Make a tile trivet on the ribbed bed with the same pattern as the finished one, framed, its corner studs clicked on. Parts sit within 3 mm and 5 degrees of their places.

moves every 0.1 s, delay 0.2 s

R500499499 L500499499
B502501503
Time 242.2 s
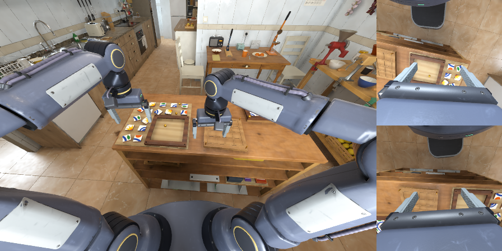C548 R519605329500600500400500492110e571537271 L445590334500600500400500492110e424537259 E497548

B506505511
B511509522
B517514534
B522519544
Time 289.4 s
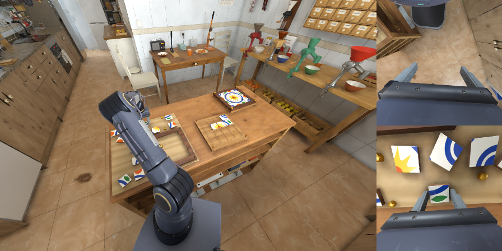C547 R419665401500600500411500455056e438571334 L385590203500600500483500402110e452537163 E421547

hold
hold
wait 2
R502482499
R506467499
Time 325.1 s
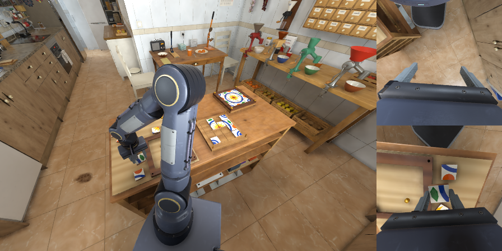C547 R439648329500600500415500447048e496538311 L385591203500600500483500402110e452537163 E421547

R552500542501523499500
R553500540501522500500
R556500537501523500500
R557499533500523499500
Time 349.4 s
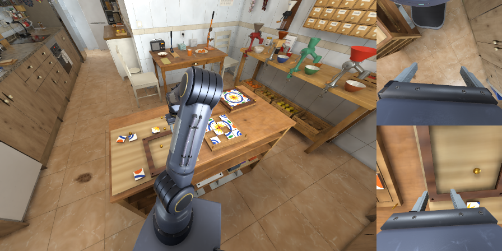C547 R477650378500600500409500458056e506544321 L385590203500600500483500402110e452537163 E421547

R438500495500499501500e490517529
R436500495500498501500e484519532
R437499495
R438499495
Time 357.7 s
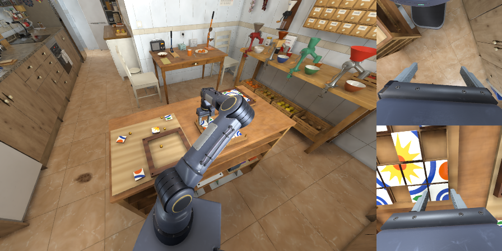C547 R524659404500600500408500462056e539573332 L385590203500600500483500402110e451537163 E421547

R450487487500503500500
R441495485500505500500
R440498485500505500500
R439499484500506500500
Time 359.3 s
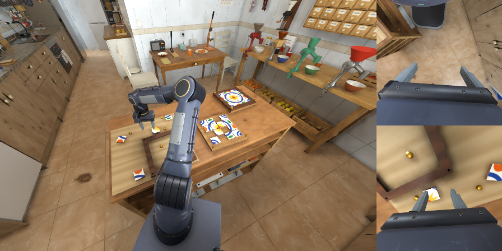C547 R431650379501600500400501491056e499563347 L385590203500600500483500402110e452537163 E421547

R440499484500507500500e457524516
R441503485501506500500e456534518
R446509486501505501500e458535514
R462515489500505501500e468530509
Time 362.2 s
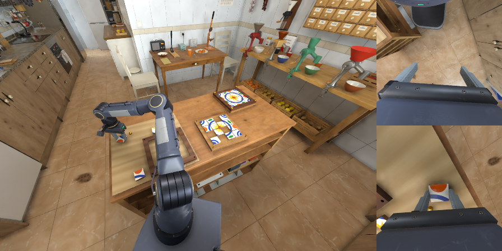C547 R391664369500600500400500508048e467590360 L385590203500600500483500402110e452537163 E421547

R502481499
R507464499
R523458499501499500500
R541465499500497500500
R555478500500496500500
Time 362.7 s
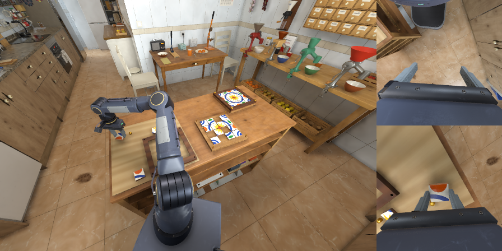C547 R393654369500600500400500508048e469586359 L385590203500600500483500402110e452537163 E421547

R562491499500495499500
R563498499499495499500
R564499499499495500500
R565500499500495500500
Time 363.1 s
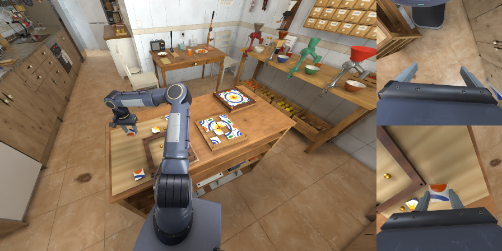C547 R416647369500600501400500502048e488574355 L385590203500600500483500402110e452537163 E421547

R564500498500495500500e547483472
R564499499500495500500e546487470
R563499500500495499500e544492469
R565499500500495499500e543496468
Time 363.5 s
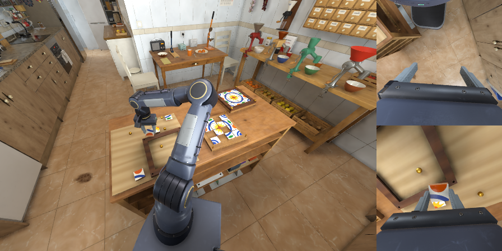C547 R443647370499600500400499494048e511565345 L385590203500600500483500402110e452537163 E421547

R564500499499495500500e543501468
R565500499500495500500e543506466
R564500500500495499500e540510466
R565499499500495499500e538513465
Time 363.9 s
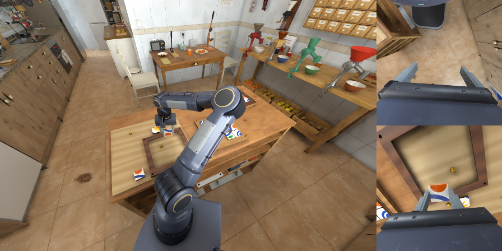C547 R470647371499600500401499486048e530563331 L385591203500600500483500402110e452537163 E421547

R563499500500495500500e533514465
R565499499500495500500e529514465
R565500499500495499500e526515467
R563500499500495499500e521514470
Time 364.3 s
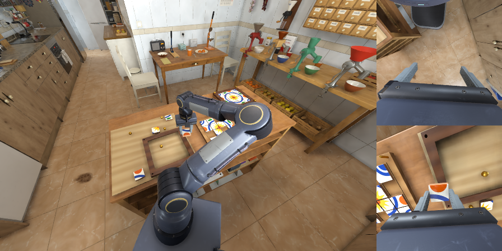C547 R497647371499600500402499478048e547568317 L385590203500600500483500402110e452537163 E421547

R564500500500495499500e518515472
R564499500500495499500e515515475
R562500500500495500500e512514479
R561505499500495500500e511516484
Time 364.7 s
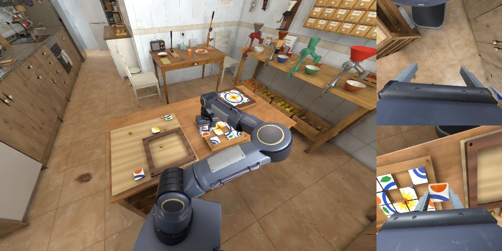C547 R525647372500600500404500471048e557575303 L385590203500600500483500402110e451537163 E421547

R555511499500495499500e511517489
R537519500500495499500
R517523500500496499500
R505515500
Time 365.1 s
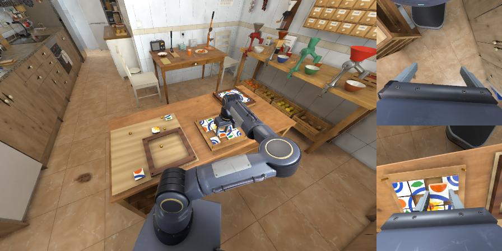C547 R549650372500600500407500464048e562582296 L385590203500600500482500402110e451537163 E421547

R500504500
hold
hold
hold
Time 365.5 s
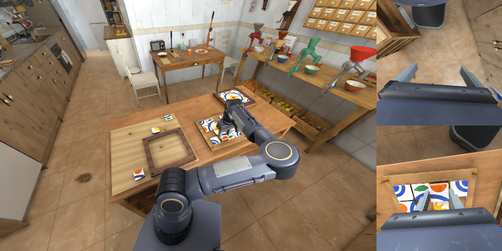C547 R552656372500600500408500461048e564586296 L385591203500600500483500402110e451537163 E421547

hold
hold
R499499500
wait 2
R499499499
hold
R499501499500500501500
R500505499500500502500
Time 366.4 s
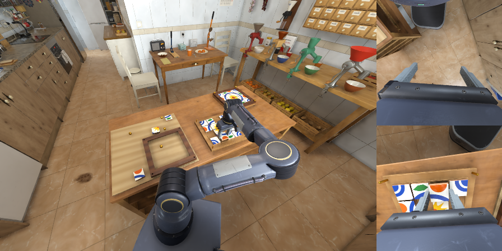C547 R552656372500600500408500461048e564586296 L385591203500600500483500402110e451537163 E421547

R500508499500499502500
R500508500
R499505500500500501510
R500502499500500500508
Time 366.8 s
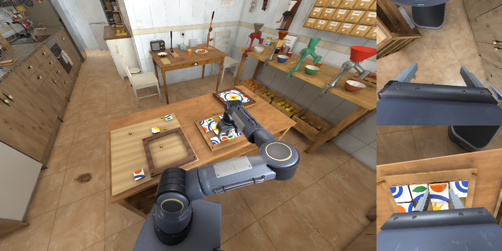C547 R552658372498600500408498461048e565588296 L385591203500600500483500402110e451537163 E421547

R500500499500500500500
hold
hold
hold
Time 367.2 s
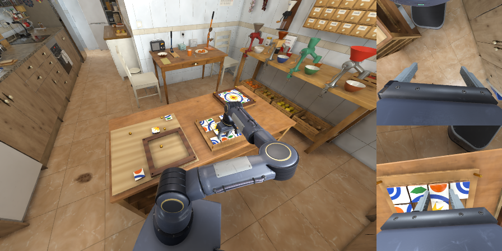C547 R551660372498600500408498460053e565588296 L385591203500600500483500402110e451537163 E421547

hold
hold
R494484498
R484471496
R464474493e493483498
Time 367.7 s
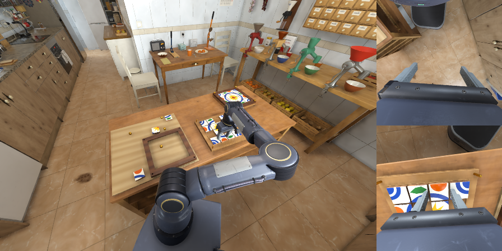C547 R551659372497600500408497461056e565588296 L385591203500600500483500402110e451537163 E421547

R445488489e493486502
R437496487500499500500e492486507
R437499486500498500500e491485511
R437500484e489486515
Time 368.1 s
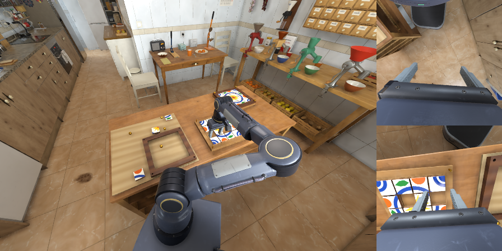C547 R534650369498600500408498460056e562581296 L385590203500600500483500402110e451537163 E421547

R436500482500499500500e488486518
R436500480500499500500e485485522
R438499478500498500500e482483524
R438499474e479482526
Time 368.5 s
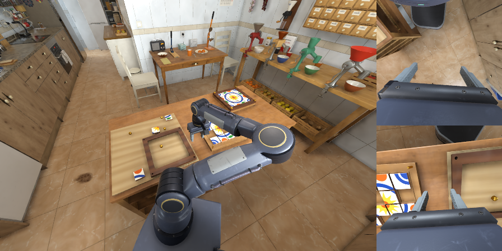C547 R507650361499600500409499458056e557575302 L385590203500600500483500402110e451537163 E421547

R440500472500499501500e476482527
R442500470500498501500e471481527
R443499467e464479527
R445499465500499500500e458476526
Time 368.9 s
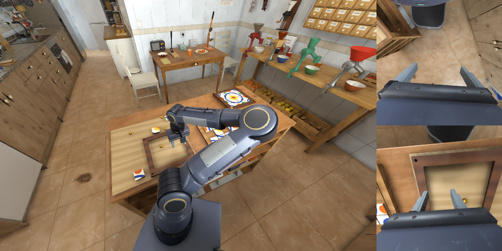C547 R481651349499600500410499457056e548567312 L385591203500600500483500402110e452537163 E421547

R447499463500499500500e451474522
R448499461500498501500e444472515
R449500460e437469505
R453502462500499501500e432467492
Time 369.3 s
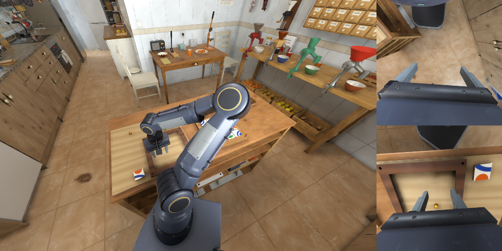C547 R459650334501600500411501455056e529556323 L385590203500600500483500402110e452537163 E421547

R458505465499498500500e429466474
R466509471e428468453
R475514480e431477445
R484516489e447489460
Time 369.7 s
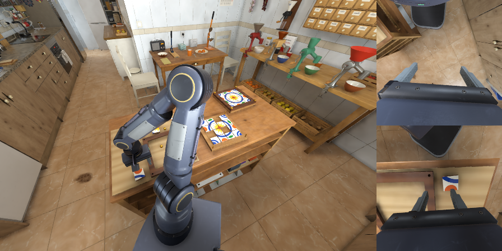C547 R440652318501600500412501452056e500541318 L385591203500600500483500402110e452537163 E421547

R493509496500499502500e476497484
hold
R500499501500500501500
hold
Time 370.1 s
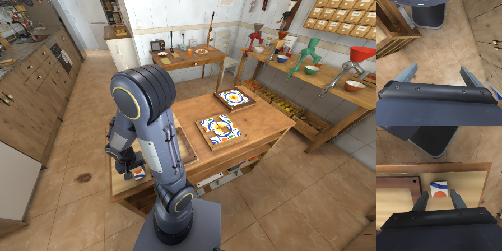C547 R435658313500600500412500452056e479535301 L385590203500600500483500402110e452537163 E421547

R500499500
R501503500
R501511500
R501515500500499500500
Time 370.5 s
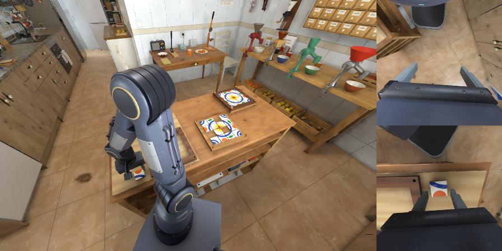C547 R435658313500600500412500452056e478535301 L385591203500600500483500402110e452537163 E421547

R502513500
R502508500
hold
hold
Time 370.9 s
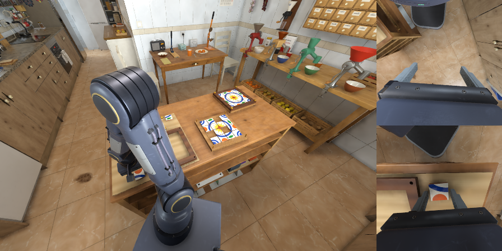C547 R435663314500600500413500451056e471536299 L385591203500600500483500402110e452537163 E421547

R500500499500500500483
hold
R501499500
hold
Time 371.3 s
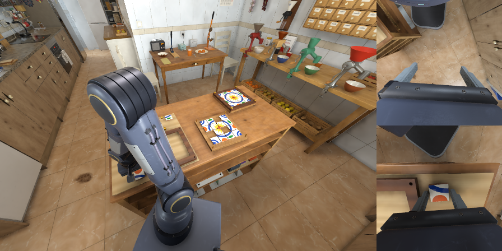C547 R435664313500600500413500451056e469536299 L385590203500600500483500402110e452537163 E421547

hold
hold
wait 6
R502481501
R505464503e563498524
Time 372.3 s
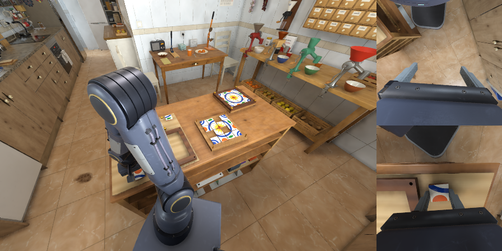C547 R435664313500600500413500451048e469536299 L385590203500600500483500402110e452537163 E421547

R514465509e579511550
R521475519e576524557
R524480525500501500500e565528540
R533486533e563529523
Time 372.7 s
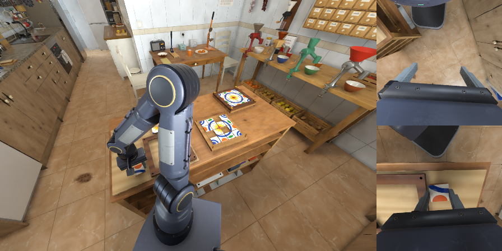C547 R438652316500600499413500451048e491537311 L385590203500600500483500402110e452537163 E421547

R542494540501502500500e560528510
R547498544e556528501
R549499546e550526493
R549500544501501499500e541522488
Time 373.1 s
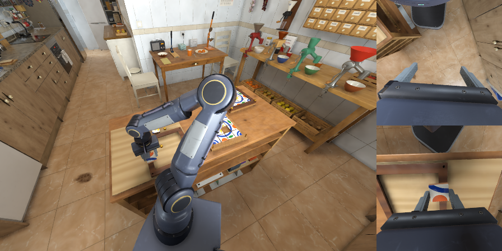C547 R453647332499600499412499453048e518550324 L385590203500600500483500402110e452537163 E421547

R548499543501502499500e534520487
R549499543e528518488
R550499544501501499500e523516489
R551499544501502499500e519515492
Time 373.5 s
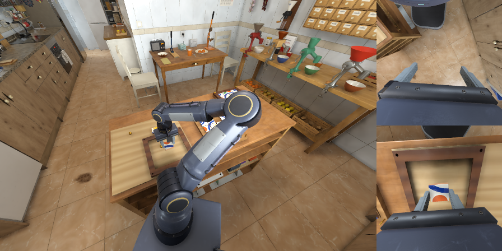C547 R472647351499600500411499455048e537561320 L385590203500600500483500402110e452537163 E421547

R550499542e516515495
R550499541500501500500
R551499541501501500500
R551499541501501500500
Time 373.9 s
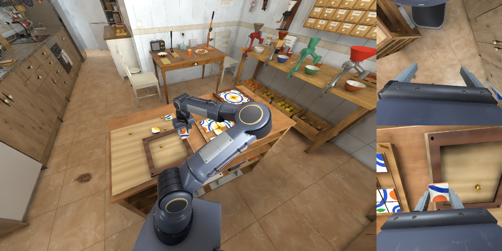C547 R493648370500600500410500457048e546568317 L385590203500600500483500402110e452537163 E421547

R552499541501502499500e507517509
R551499540e506519512
R552499540
R553499539501501500500
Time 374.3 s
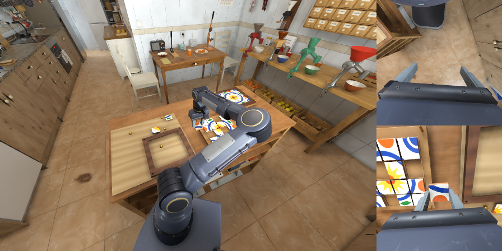C547 R514648388500600500409499459048e550575319 L385590203500600500483500402110e452537163 E421547

R553499539501502500500
R551502537
R548507535501501499500
R534515525
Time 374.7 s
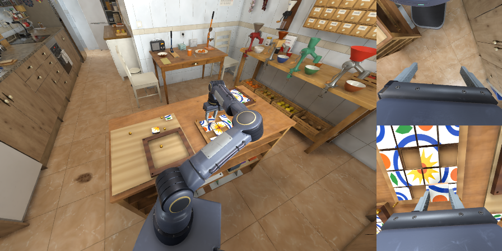C547 R536648405499600500408499460048e551583326 L385590203500600500483500402110e451537163 E421547

R517521513501501499500
R507515505
hold
hold
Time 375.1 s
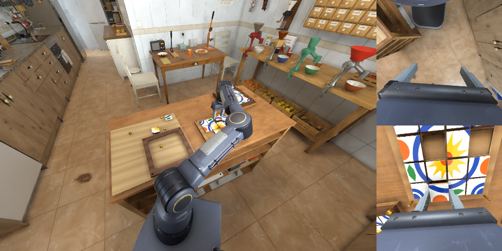C547 R548656414500600500408500462048e548593335 L385590203500600500483500402110e451537163 E421547

hold
R500499499
hold
hold
R499499499
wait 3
R500502499
R500506499
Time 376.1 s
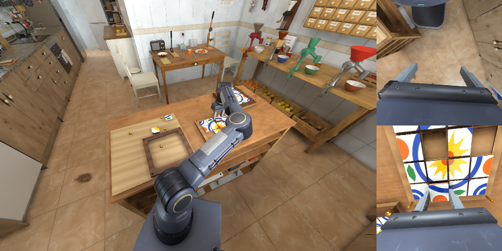C547 R549656414500600500408500462048e548594335 L385590203500600500483500402110e451537163 E421547

R499508499
R499507499500500500510
R500503499500500500508
hold
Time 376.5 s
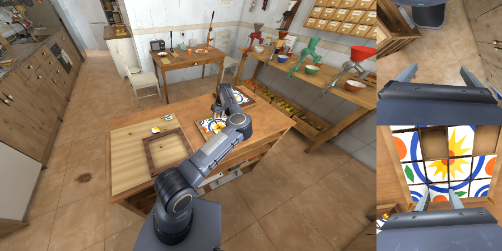C547 R548659414500600500408500462048e549595336 L385590203500600500483500402110e451537163 E421547

hold
R500499499
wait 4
R493486500
R484475501
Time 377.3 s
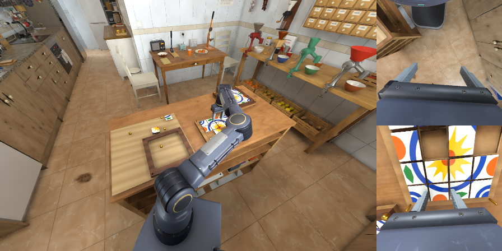C547 R548660414500600500408500462056e549595336 L385590203500600500483500402110e451537163 E421547

R464479502
R446490504500501500500
R438497505e486496513
R437499505
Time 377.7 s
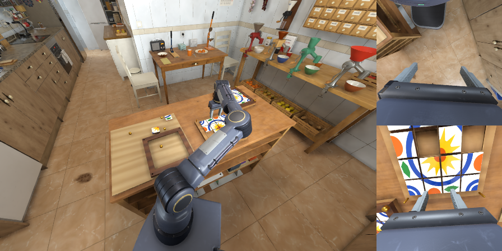C547 R541653415500600500408500462056e546591336 L385590203500600500483500402110e451537163 E421547

R438499505500501500500
R438499505
R437499505
R438499504
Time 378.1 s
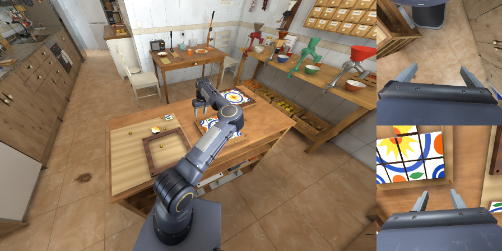C547 R514652417500600500407500463056e539589342 L385590203500600500482500402110e451537163 E421547

R439499504500501500500
R439499505
R439501505
R442505504500501501500e465513521
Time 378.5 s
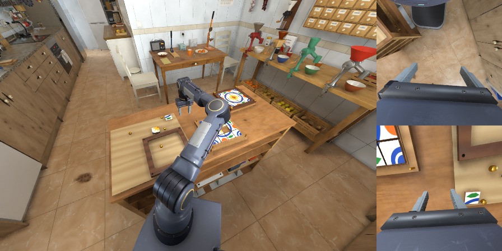C547 R487652418501600500407501464056e527589351 L385590203500600500483500402110e452537163 E421547

R456511503
R472514502
R487509501
R497503499
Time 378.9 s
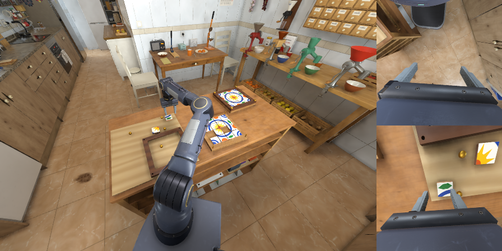C547 R463655420500600499406500465056e513593360 L385590203500600500483500402110e452537163 E421547

hold
hold
hold
hold
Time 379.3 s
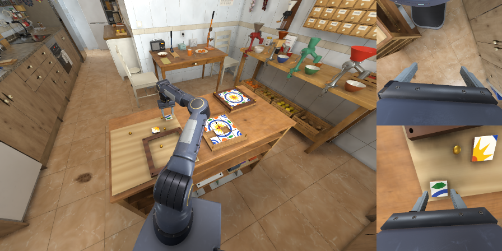C547 R459658420500600500406500465056e510595361 L385590203500600500483500402110e452537163 E421547

R501498499
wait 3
R501507499
R502515499
R502515499
R501510498
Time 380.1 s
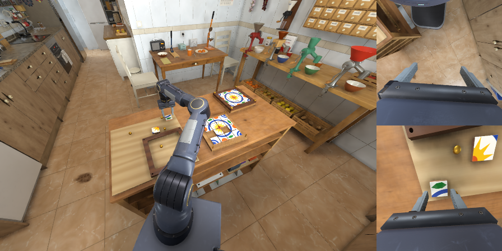C547 R459659420500600500406500465056e510595361 L385590203500600500483500402110e452537163 E421547

hold
R501500499
hold
R501499499500500500483
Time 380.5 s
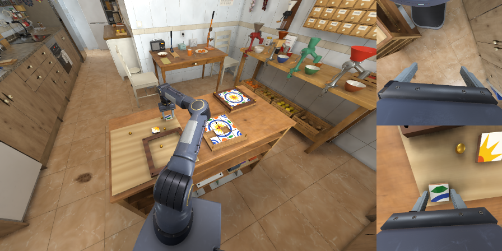C547 R460664420500600500406500465056e511598361 L385590203500600500483500402110e452537163 E421547

hold
hold
hold
hold
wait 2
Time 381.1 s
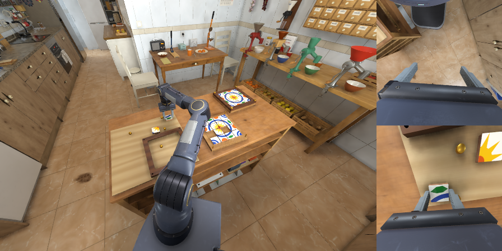C547 R460664420500600499406500465048e511598361 L385590203500600500483500402110e452537163 E421547

hold
R501485499
R505471497501501500500
R518466489501507500500
R532470480500515500500
R543481475499522500500
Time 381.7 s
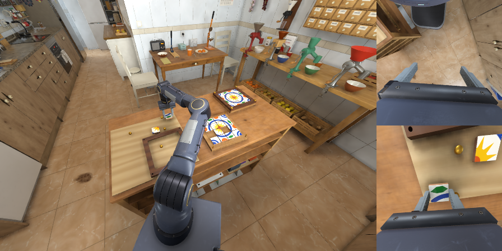C547 R460658420500600500406500466048e512594360 L385590203500600500483500402110e452537163 E421547

R548492472499526500500
R550498470500528500500e538482468
R550499470500528500500
R549499471500528500500
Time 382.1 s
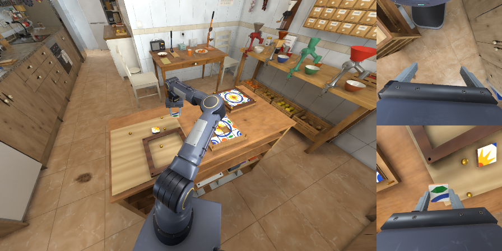C547 R477650411500600500400500495048e526583350 L385590203500600500483500402110e452537163 E421547

R548499471499528500500
R550499470499529500500
R549499471500528500500
R548499471500528500500e517487462
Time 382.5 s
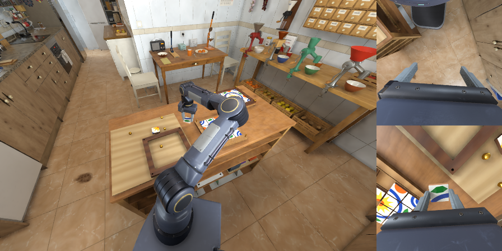C547 R498650399500600500407500537048e539575334 L385590203500600500483500402110e452537163 E421547

R548499471500528500500e515490463
R549502472500528500500
R544505474500527500500
R531511481500523500500
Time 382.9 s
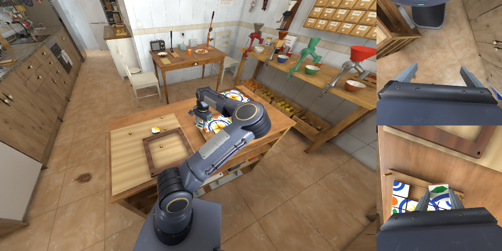C547 R520650387500600500431500572048e547569317 L385590203500600500483500402110e451537163 E421547

R519515488499518500500
R508511495499510500500
R502504499
R500500499
